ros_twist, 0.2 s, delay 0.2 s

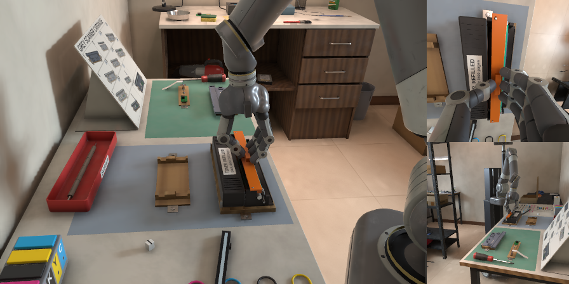R 424 -274 84, -11 -6 -99, -88 -46 12, 5, tips 0 -15 174, 30 12 179, 0 13 178, -30 12 179. Camera 219 455 547, 32 -80 -51, -92 -38 2

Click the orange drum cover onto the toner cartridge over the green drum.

twist: {linear: {x: -0.003, y: -0.002, z: -0.029}, angular: {x: 0.00, y: 0.00, z: 0.00}}
gripper: {position: 0.000}
thumb: {thumb_x: 0.000, thumb_y: 0.000, thumb_z: 0.000}
index: {index_x: 0.000, index_y: 0.000, index_z: 0.000}
middle: {middle_x: 0.000, middle_y: 0.000, middle_z: 0.000}
ring: {ring_x: 0.000, ring_y: 0.000, ring_z: 0.000}
